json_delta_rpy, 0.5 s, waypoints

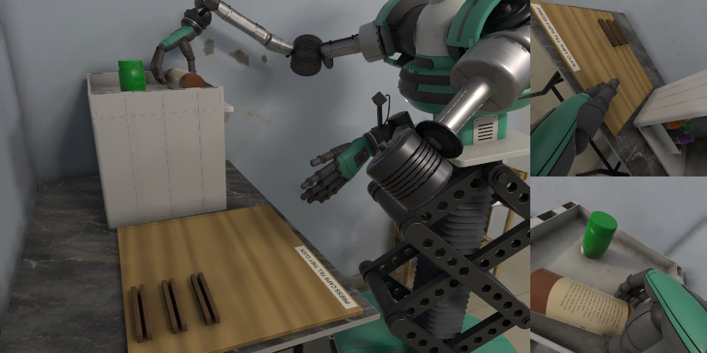R 674 -213 994, -5 17 -98, 95 31 0, 56, tips 15 8 124, 21 78 125, 4 80 125, -13 81 122, -28 77 109. L 352 -4 836, 80 -56 -24, -42 -79 44, 30, tips 56 -104 75, 27 -144 97, 4 -153 102, -17 -144 98, -40 -123 85. Base. Camera 528 879 1146, -8 -93 -37, -100 8 1

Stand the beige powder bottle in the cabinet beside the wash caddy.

{"right": {"position": {"x": 0.0, "y": 0.0, "z": 0.1}, "grip": 0.33, "thumb": {"thumb_x": 2.0, "thumb_y": 40.2, "thumb_z": -9.0}, "index": {"index_x": 0.0, "index_y": -20.4, "index_z": -3.6}, "middle": {"middle_x": 0.0, "middle_y": -11.1, "middle_z": -2.2}, "ring": {"ring_x": 0.0, "ring_y": -10.6, "ring_z": -0.9}, "little": {"little_x": 0.6, "little_y": -1.7, "little_z": 0.1}}, "left": {"position": {"x": 0.0, "y": 0.1, "z": 0.0}, "thumb": {"thumb_x": 0.0, "thumb_y": -0.1, "thumb_z": 0.0}, "index": {"index_x": 0.0, "index_y": 0.4, "index_z": 0.4}, "middle": {"middle_x": -0.1, "middle_y": 0.0, "middle_z": 0.0}, "ring": {"ring_x": 0.1, "ring_y": 0.4, "ring_z": 0.6}, "little": {"little_x": 0.1, "little_y": 0.5, "little_z": 0.5}}, "base": {"forward": 0.1, "left": -0.1, "turn_left": 0.0}}
